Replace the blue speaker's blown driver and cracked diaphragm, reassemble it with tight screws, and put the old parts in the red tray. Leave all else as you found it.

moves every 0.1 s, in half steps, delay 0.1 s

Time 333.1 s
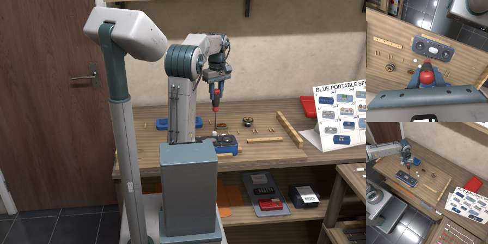C530 R530641540501600502418502443031e497572457

R507508500500388500500
R504510498500388500500
R501510498502388501500
R500510500502396501500
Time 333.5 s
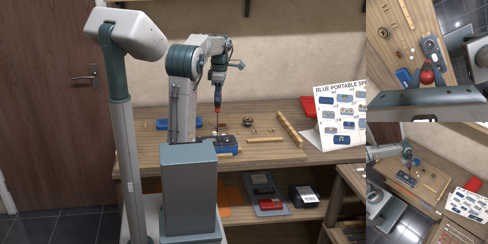C530 R532642539500600502488502401031e497573458

R500508500500434500500
R500504500500476500500
hold
hold
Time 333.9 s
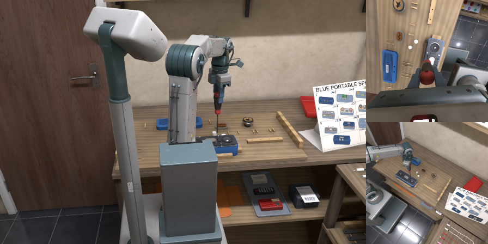C530 R532644539498600501537502407031e498573458

R506502502500500500500
R512506503
R512508503
R506508502
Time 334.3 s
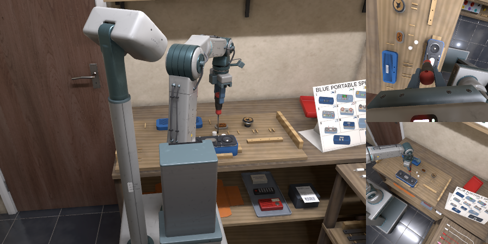C530 R534645540498600502537502407031e498573459

R501514498
R500520500500508500500
R499514502500548500500
R499506502500594500500
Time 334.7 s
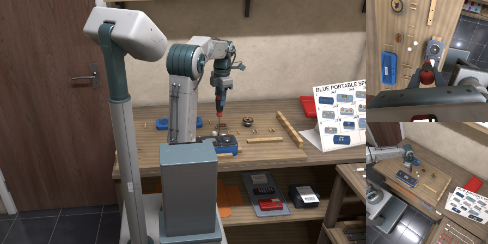C530 R534648540498600502531502405031e498573460

R500504500500616500500
R502504501500620500500
R502504501499620502500
R501504503499620502500
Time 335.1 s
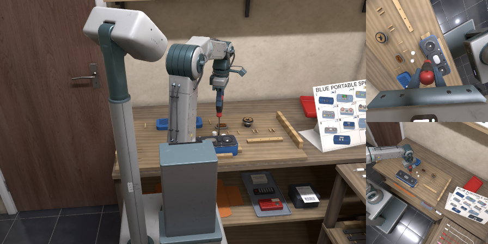C530 R534648540500600502449502414031e498573460

R499504502498620499500
R499504502500620500500
R502504501500620500500
R502504501499622502500
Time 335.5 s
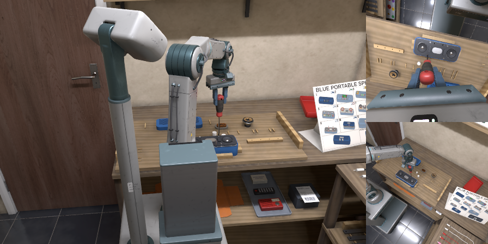C530 R534648540502600501401502485031e498573460

R502504501500622500500
R500506500500614500500
R500506500500572500500
R500504500500528500500
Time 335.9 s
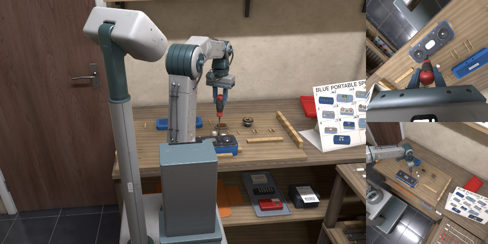C530 R534648540502600500422502562031e498573461

hold
hold
R502504501499530502500
R502504501499558502500
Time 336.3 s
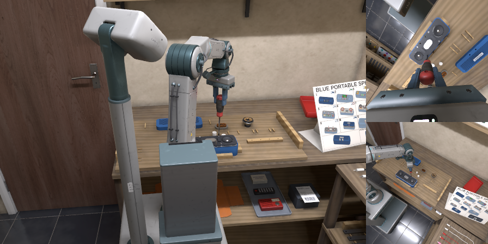C530 R534648540502600500425502566031e497573461

R500506500500568500500
R500504500500564500500
R500504500500542500500
hold
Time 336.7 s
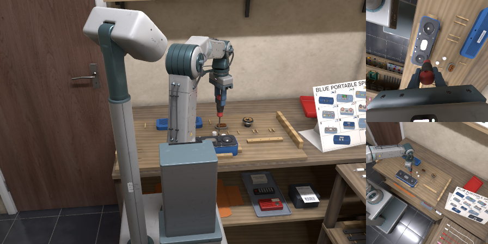C530 R535648540502600498462502592031e498573462

hold
R500504500502506501500
hold
hold
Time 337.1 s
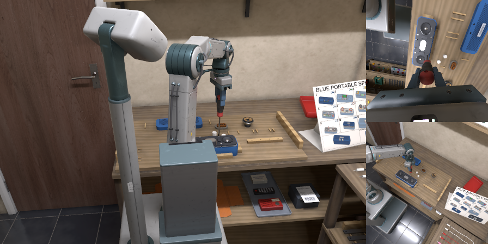C530 R535648540502600498465502594031e497573462

R502504501502492501500
R502504501502484501500
R499504502500482500500
R499500502500486500500
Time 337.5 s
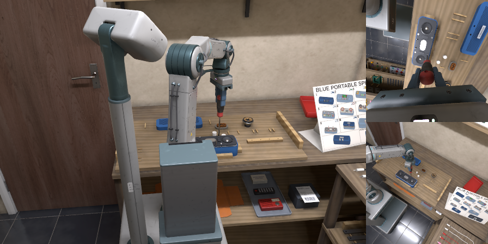C530 R535648540501600498460502592031e498573462

R500490500
R500480500502490501500
R500476500502456501500
R498478499500418500500
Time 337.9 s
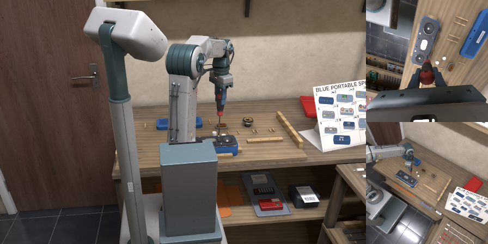C530 R535645540501600499449502586031e498573461

R490480493500398500500
R480482484500396500500
R470488472501396498500
R462494467501394498500
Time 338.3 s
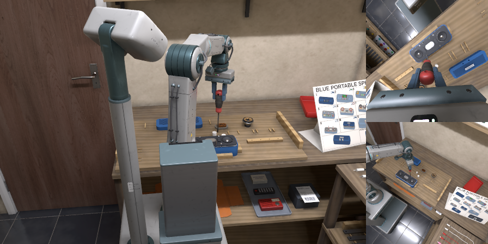C530 R533642539502600500407502537031e497573458

R456498462500394500500
R452498460499396502500e502498443
R452498457500396500500
R453498458500396500500
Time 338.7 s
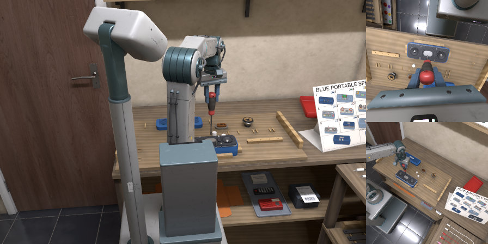C530 R523641531501600502408502460031e496572446

R460498463500396500500
R467500470500396500500
R476504479500396500500
R486510488500394500500
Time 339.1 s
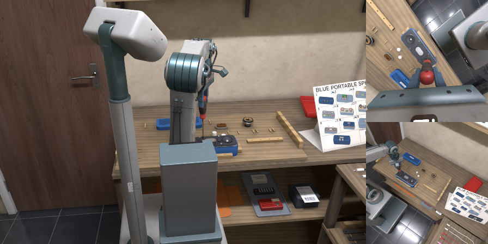C530 R514641522500600503473502404031e499573434

R496514495500394500500
R499514497500402500500
R500510500500440500500
R500504500500478500500
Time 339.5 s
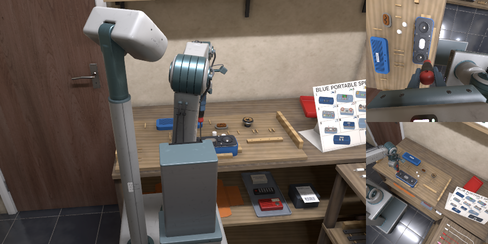C530 R512644521498600501544502410031e501573433

R500500500
hold
R502500501
R505502506
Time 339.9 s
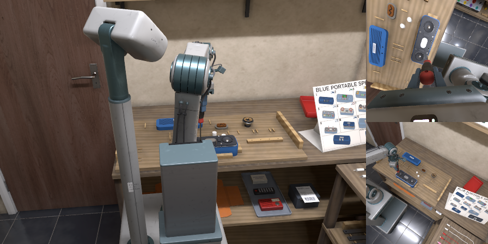C530 R512644521498600501548502412031e501573434

R509506508499502502500
R507508507
R505510503
R502514501
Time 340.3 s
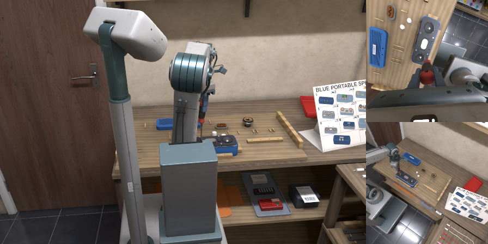C530 R514645523497600501547502412031e501573436

R500520500500508500500
R500514500500550500500
R498506499500594500500
R499506502498614499500
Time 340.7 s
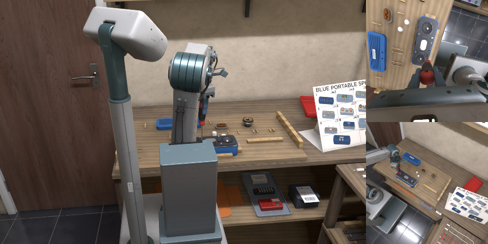C530 R514648522498600501533502406031e500572436

R499506502498620499500
R500506500500622500500
R500506500500620500500
R500506500500620500500
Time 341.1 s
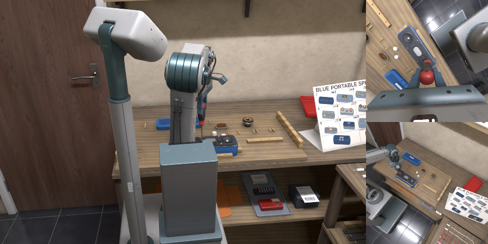C530 R514648522500600503440502420031e497572436

R499506502500622500500
R500506500500622500500
R500506500500620500500
R500506500500622500500
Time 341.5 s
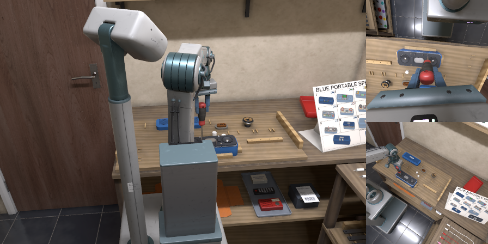C530 R514648522502600502400502497031e495572437

R500506500500614500500
R502506501500572500500
R502506501500530500500
hold
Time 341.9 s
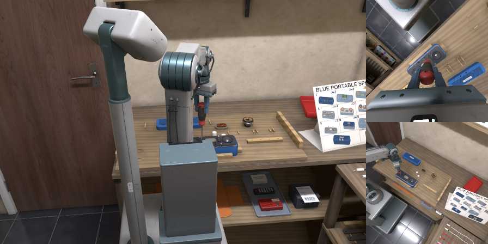C530 R514648522502600500418502557031e494572438

hold
R500506500502492501500
R500504500502484501500
R499504502500484500500
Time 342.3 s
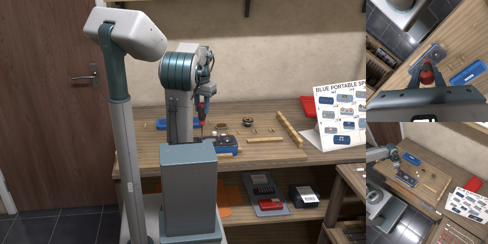C530 R514648522502600500417502556031e494572438

R499500502500486500500
R500490500
R500480500502490501500
R500472500500456500500
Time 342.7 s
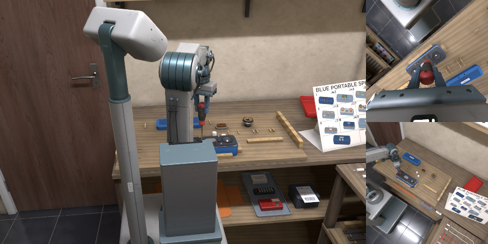C530 R514647522502600501412502547031e494572437

R504472501500416500500
R519478501500398500500
R533486501500396500500
R545494502500396500500
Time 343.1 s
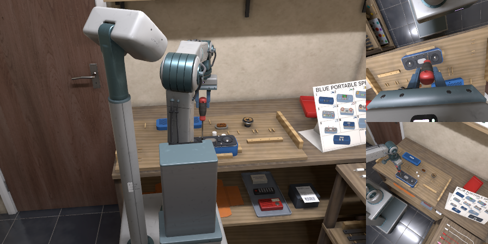C530 R516642523501600502400501498031e495572436

R553496505500396500500
R555496504501396498500
R552498502501396498500
R540502501500396500500
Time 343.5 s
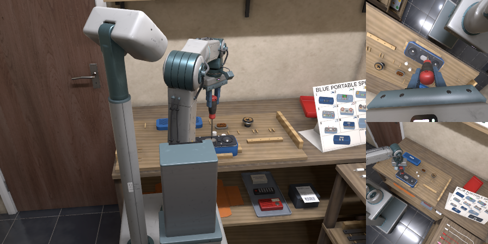C530 R528641523500600502438502422031e498572440

R530506502500396500500
R516514501501396498500
R504518501501402498500
R500512500500438500500
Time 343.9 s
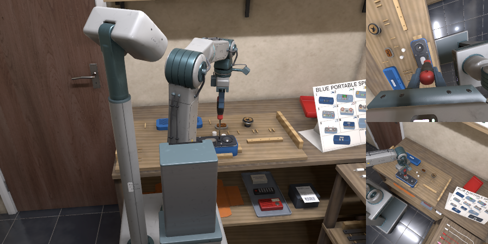C530 R533643523499600501510502401031e498572443

hold
hold
R500500500500500500500
hold
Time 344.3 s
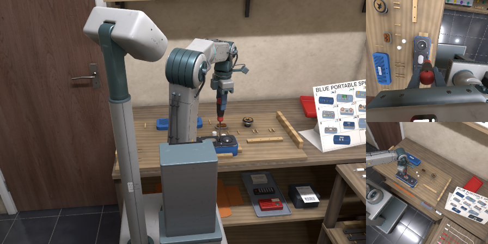C530 R533644523498600501528502404031e498572443

hold
R507502500
R512506501503500499500
R509508501
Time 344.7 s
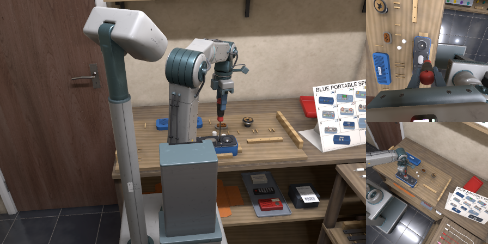C530 R534644524498600501528502404031e498572444

R506510499
R502516501
R502520501500508500500
R500514500500550500500
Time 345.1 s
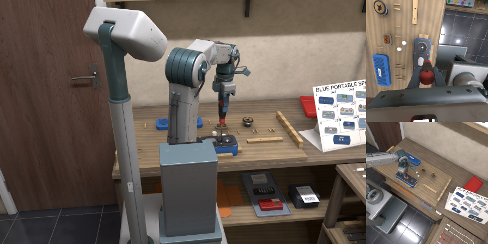C530 R535647524498600502528502404031e498572444

R499508502500594500500
R499506502499614502500
R499506502499620502500
R499506502499620502500
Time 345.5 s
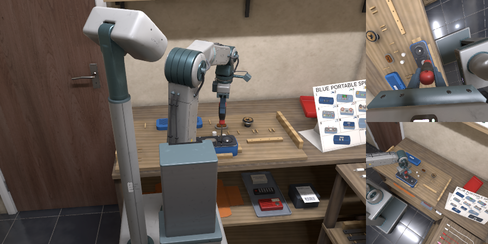C530 R535648524500600503471502404031e498572444

R499506502500620500500
R499506502499620502500
R500506500499620502500
R500506500500620500500
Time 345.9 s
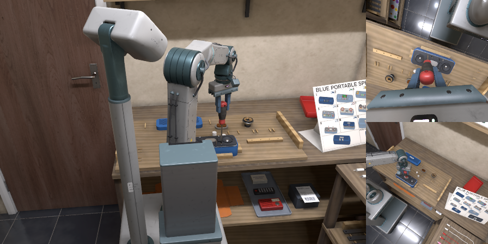C530 R535648524502600502407502463031e497572445

R500506500500620500500
R502506501500620500500
R502506501499612502500
R500506500500572500500
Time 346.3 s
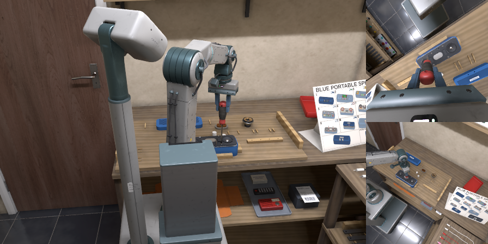C530 R536648524502600499418502558031e497572447

hold
hold
hold
R502506501502544501500
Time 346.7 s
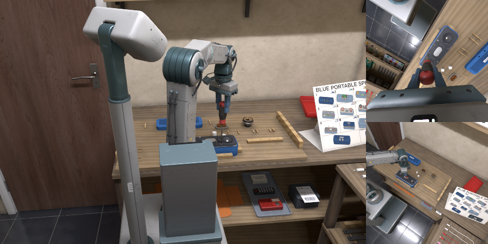C530 R536648524503600499432503573031e497572446

R500506500502588501500
R500506500500604500500
R500506500500604500500
R500506500500606500500
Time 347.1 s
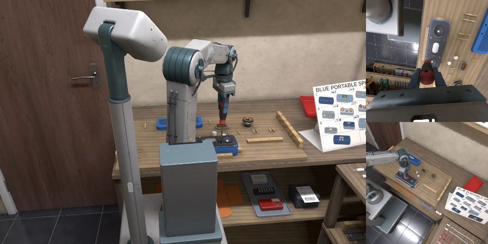C530 R536648524502600498477502597031e497572447

R500506500500608500500
R500506500500608500500
R500506500500600500500
R500506500500564500500
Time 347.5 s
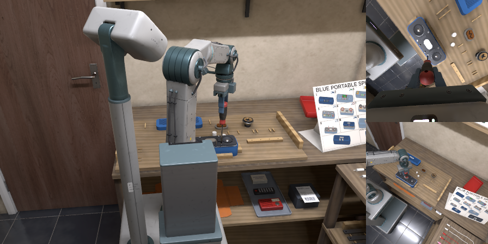C530 R536648524500600498559502581031e496572448

R500506500500526500500
hold
hold
R502506501500494500500
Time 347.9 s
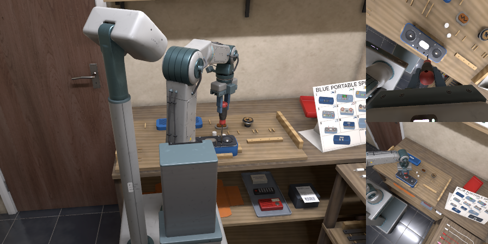C530 R536648524499600498573502569031e496572448

R502504501500484500500
R500504500500482500500
R500500500500486500500
R500490500
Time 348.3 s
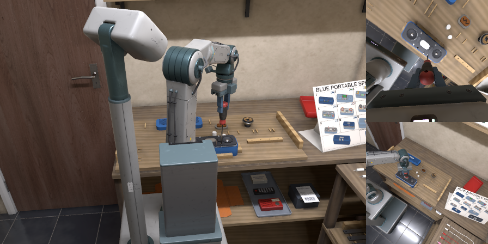C530 R536648524499600498567502574031e496572448

R500480500500490500500
R500478500500450500500
R500480500500406500500
R495482504500386500500
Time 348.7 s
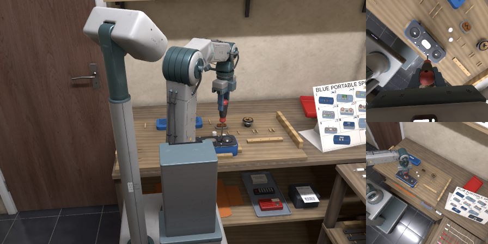C530 R536645524500600497552502586031e496572447

R489484505502384501500
R482488509500382500500
R475492515500382500500
R466496521500382500500
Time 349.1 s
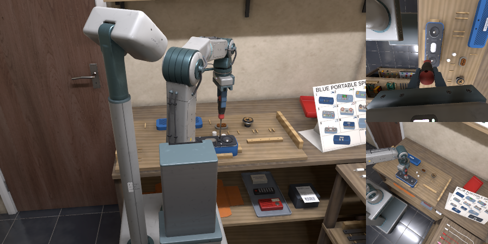C530 R534642525501600498468502595031e496572446

R461498522500382500500
R456498521500382500500
R456498521502384501500
R455498523502384501500
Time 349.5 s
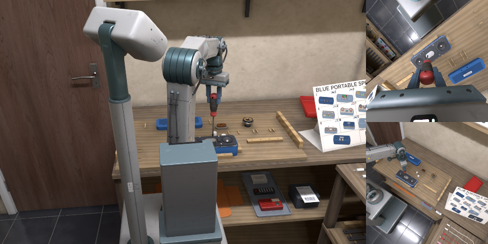C530 R524641530502600500403502525031e496572446

R457498524500382500500
R459498521500382500500
R464500517500382500500
R471500514502382501500
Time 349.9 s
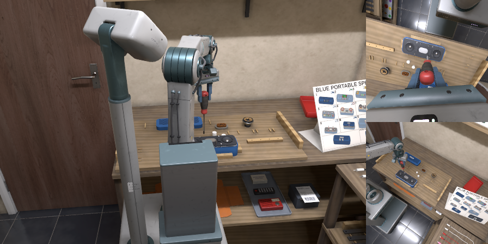C530 R515641535501600502419502441031e496572448

R478502511502382501500
R488506506500382500500
R494510501501382498500
R498514499502382501500
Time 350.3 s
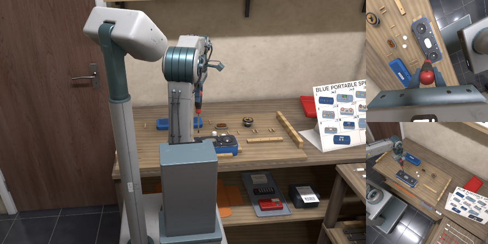C530 R511641537499600502484502401031e496572449

R501512498502390501500
R502508501500432500500
R500502500500476500500
hold
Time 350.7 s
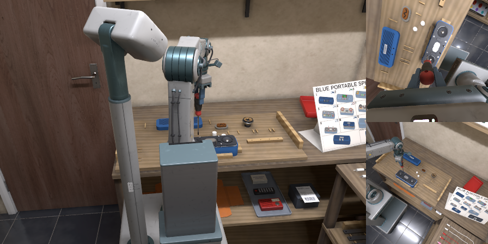C530 R511644537498600501554502416031e496572450

R501500498
R502502501
R508504506
R513506509
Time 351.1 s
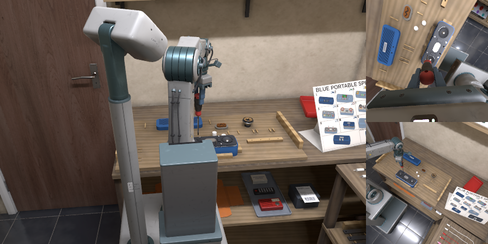C530 R511644537497600501556503417031e496572450

R509508508
R504508505
R502514501
R500520500500508500500
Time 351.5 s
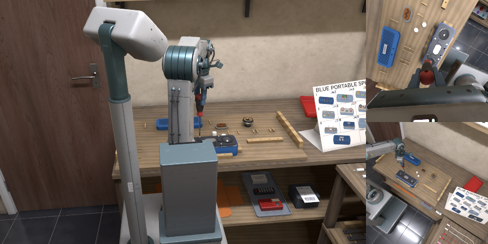C530 R513646538497600501555502417031e495572452

R500514500498548499500
R500504500498594499500
R500504500500616500500
R500504500500620500500
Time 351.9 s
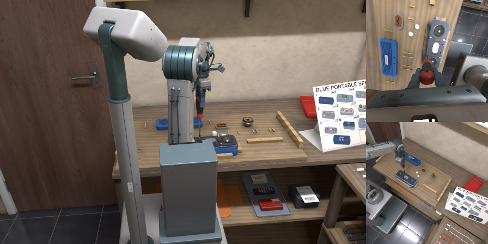C530 R513648538498600502523502403031e495572453

R500504500500620500500
R499504502500620500500
R500504500500620500500
R502504501499620502500
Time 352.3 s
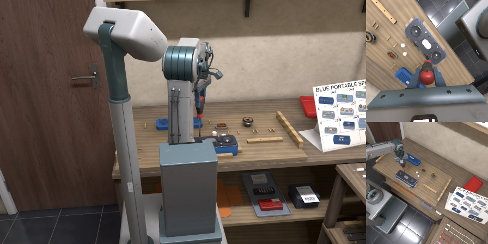C530 R513648538500600503438503421031e495572452

R502504501499618502500
R500504500500618500500
R500506500500620500500
R500504500500614500500
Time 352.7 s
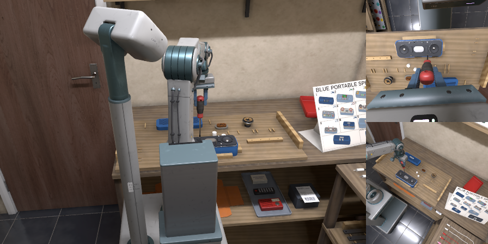C530 R513648538502600501400502509031e495572452

R499504502500572500500
R499504502500528500500
hold
hold
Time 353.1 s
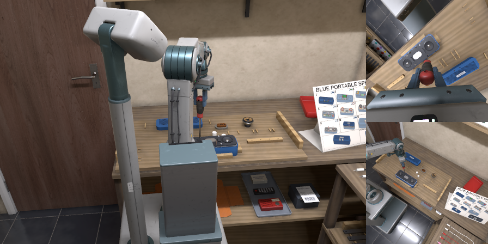C530 R513648538503600500413502549031e495572453

R500504500500492500500
R500504500500482500500
R500502500500482500500
R500498500500486500500
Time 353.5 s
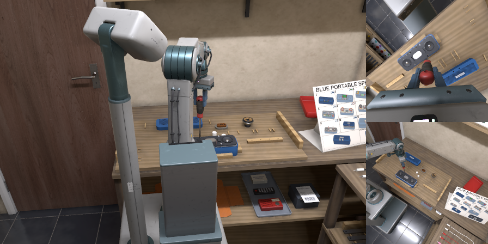C530 R513648538503600500410502543031e495572453

R500474500
R495452504499490502500
R475458512491468503500
R451478525479442505500
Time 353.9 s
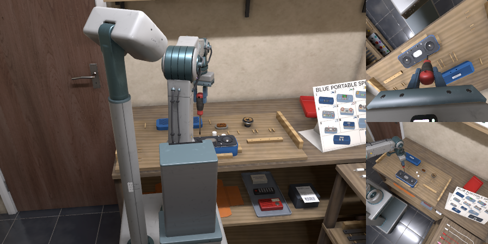C530 R512642539502600500406502534031e495572454

R429498536472422502500
R415510539468412500500e465518590
R409518534469412496500
R405522529472416491500
